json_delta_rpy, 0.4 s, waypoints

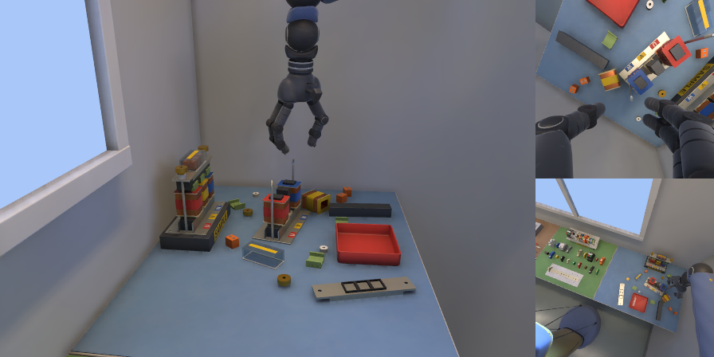R 715 -730 1045, 5 -11 -99, 81 59 -2, 62, tips 0 -43 176, 15 41 178, -15 41 178. Base. Camera 562 317 1322, 20 -92 -34, -98 -21 -1

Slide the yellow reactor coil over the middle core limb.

{"arm": {"position": {"x": -80.5, "y": -0.8, "z": -81.3}, "rotation": {"roll": -6.6, "pitch": -6.8, "yaw": 20.4}, "grip": 0.42, "thumb": {"thumb_x": 0.0, "thumb_y": -0.7, "thumb_z": 0.0}, "index": {"index_x": 0.0, "index_y": 0.7, "index_z": 0.0}, "middle": {"middle_x": 0.0, "middle_y": 0.9, "middle_z": 0.0}}}
